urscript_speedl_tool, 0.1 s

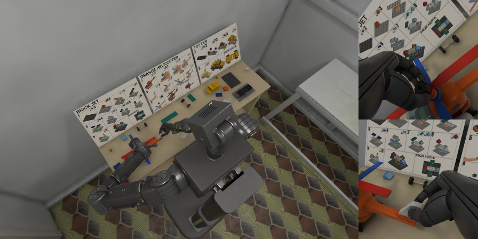R -81 1291 567, -51 77 -39, -61 0 79, 0, tips 13 29 104, 14 46 105, 6 38 52, -9 36 47, -18 35 43. L -209 1257 472, -3 100 2, 58 3 -81, 20, tips 13 -22 104, 20 -54 105, 5 -54 105, -9 -34 55, -18 -33 50. Base. Camera 1404, 2 89 46, 100 -2 0

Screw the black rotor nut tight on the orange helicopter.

speedl(in_tool([0.000, 0.000, 0.000, 0.00, 0.00, 0.00]), a=5) # right
rq_move(254) # right
set_thumb([0.000, 0.000, 0.000]) # right
set_index([0.000, 0.000, 0.000]) # right
set_middle([0.000, 0.000, 0.000]) # right
set_ring([0.000, 0.000, 0.000]) # right
set_little([0.000, 0.000, 0.000]) # right
speedl(in_tool([0.005, 0.004, -0.004, 0.01, 0.03, 1.79]), a=5) # left
rq_move(243) # left
set_thumb([0.000, 0.000, 0.000]) # left
set_index([0.000, 0.000, 0.000]) # left
set_middle([0.000, 0.000, 0.000]) # left
set_ring([0.000, 0.000, 0.000]) # left
set_little([0.000, 0.000, 0.000]) # left
set_base([0.000, 0.000, 0.00])
